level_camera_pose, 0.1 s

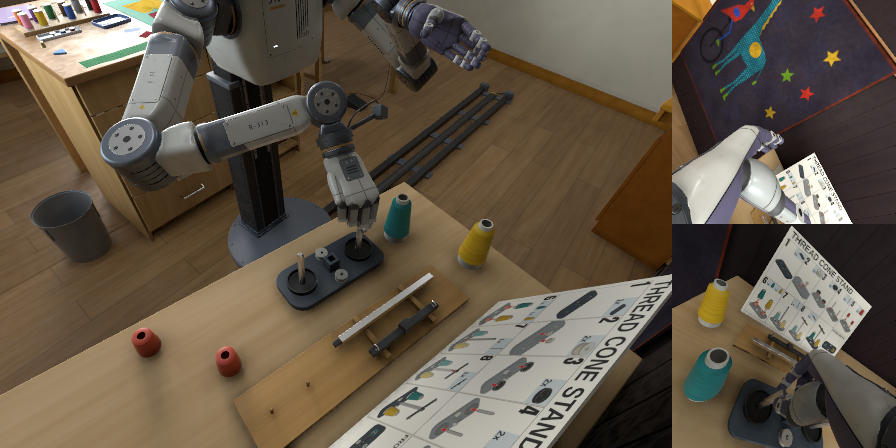R 57 504 482, 3 100 -7, 45 -7 -89, 0, tips 14 37 124, 17 58 125, 7 45 69, -9 41 62, -21 40 56. L 225 253 708, -4 2 -100, -97 -22 4, 96, tips 15 12 123, 21 -106 124, 4 -106 125, -13 -107 122, -28 -104 102. Base. Camera 601, 2 73 69, 100 -2 0
R514626370503600493545493411000t500500500i500500500m500500500r500500500l500500500 L556563427496502400403478504096t500500500i500500500m500500500r500500500l500500500 B500500500

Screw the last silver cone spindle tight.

R514626371504600493545493411003t502497500i498503500m500500499
